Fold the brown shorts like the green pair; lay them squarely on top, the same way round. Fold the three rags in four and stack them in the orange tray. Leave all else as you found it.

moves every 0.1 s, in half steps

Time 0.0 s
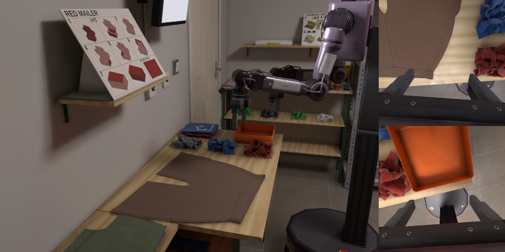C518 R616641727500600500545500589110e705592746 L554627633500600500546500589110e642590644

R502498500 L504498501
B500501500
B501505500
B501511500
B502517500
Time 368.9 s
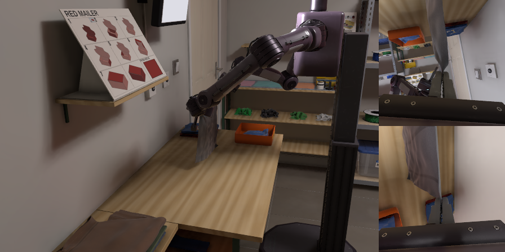C518 R533612697445582517421443521002e634596734 L514611637517532593408473526003e565535551

R519536498 L519538495503506503500
R526538494 L525538492504504502500
R538538489500500497500 L538538489503504500500
R549538488 L550540485503506500500
R554540487499500498500 L554540484503506500500
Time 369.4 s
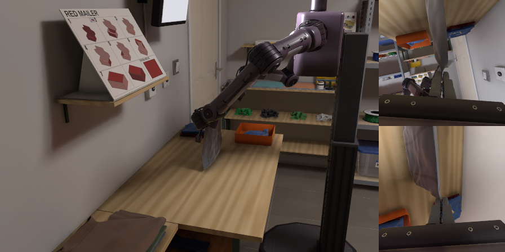C518 R540622695446582517420443521002e638593743 L520621635521529593409471530003e565541552

R553540485497498497500 L555540485503506500500
R551542486498498494500 L553540485
R549542488499500493500 L548542486500504500500
R548542486499500493500 L548542486
R548542486498500494500 L551544486500504500500
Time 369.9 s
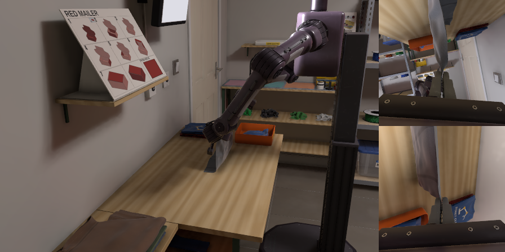C518 R555635691450585516418448522002e641589750 L535634630525527593410470533003e567547551

R549542488498500494500 L551542486500504500500
R549542488498500494500 L551540486498504501500
R551542486498500494500 L551540486
R551540486498500491500 L551540486500502500500
R553540485498500491500 L551538486
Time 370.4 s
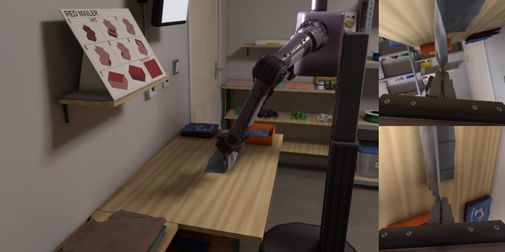C518 R568647687455588514415453523002e641587754 L549646626528527592411470536003e569552552

R553540485497500490500 L550538485
R551540486497500490500 L551538484
R554540487497500490500 L553538485498502501500
R555538485498500491500 L553536485
R555536485498500491500 L553534485
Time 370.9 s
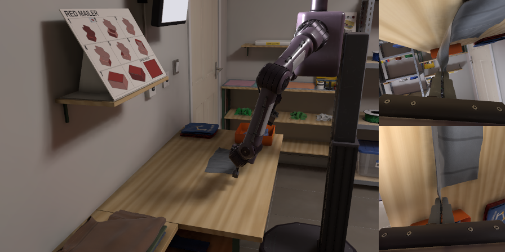C518 R582658682464592512411462524002e643587754 L563657622529527592412470537003e573559552

R551532486496500493500 L551532486
R550528485495500491500 L548528486
R547524487498498491500 L547522487
R544520490499498493500 L542518488
R539516491498500494500 L538516489
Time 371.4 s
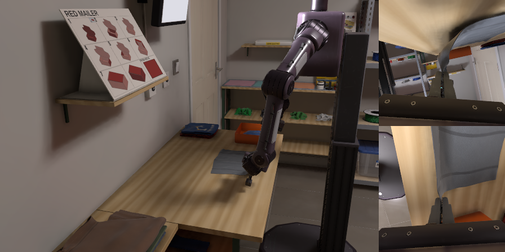C518 R595666678470595510408469524002e644588753 L576664618529527592412470537003e577564552

R536514491498502494500 L534514490
R531512493498500494500 L529512491
R526510494 L526508494
R520508496499500496500 L520506496
R516504497 L516504497
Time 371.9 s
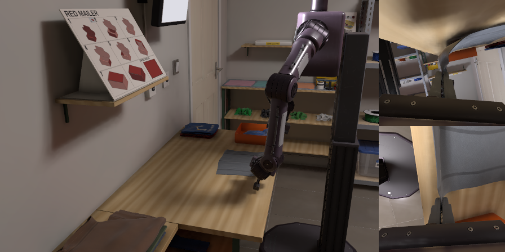C518 R602669676475596508407474525002e646589752 L583668616529528592412470537003e580567552

R512502498
L504500499
hold
hold
L503498500
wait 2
R500496503 L501496502497498497500
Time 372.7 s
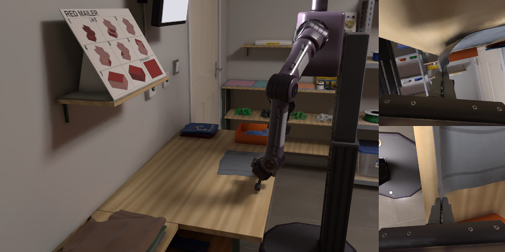C518 R603669675475597508407474525002e647589752 L584668615529528592412470537003e580567552

R495492504 L501494502498496494500
R494490505 L498490501496496493500
R492486506498498501500 L497488503492496491500
R489484506 L494486502491494489500
R485482507 L494484502491492486500
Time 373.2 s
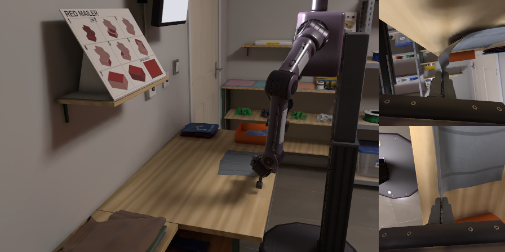C518 R601667676475597507407474525002e649589752 L583666616527529592409478534003e579563550

R482480507501500502500 L491484502490490485500
R481480508501498502500 L490482503490490482500
R478482508 L487482506488490479500
R474482509500498503500 L482482507487488477500
R468484508 L479484507485486476500
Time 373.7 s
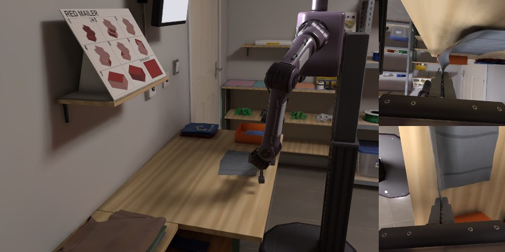C518 R594661678474596507407473523002e652590751 L579661617523535591403500525003e578556546

R466488510 L477486506484486477500
R465492508 L474488506484488477500
R463490505 L468490505484486474500
R461492506 L463490505484486474500
R461494506 L458490506484486477500
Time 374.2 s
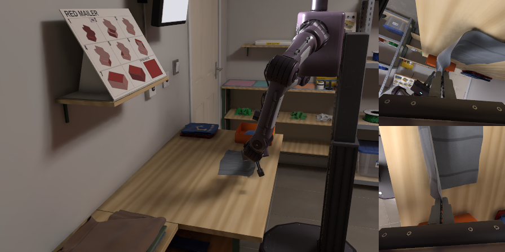C518 R583659680473596507407472523002e655594744 L570658618521543588404526510003e577550544

R461492506 L458494506484486477500
R462494508 L458494506482486476500
R464498506 L460496507482486476500
R465500508499500498500 L464498506484486477500
R467504507 L467502507484484477500
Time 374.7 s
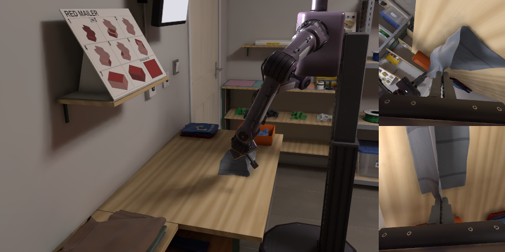C518 R572658682474596506407473523002e653598736 L558657620520552583413548491003e575547545

R468512508500500497500 L467506507485482479500
R466516510499500496500 L469512507483482480500
R468520508499500496500 L472514507483482480500
R471524509499500496500 L472518507485482479500
R471526509 L472522507485482479500
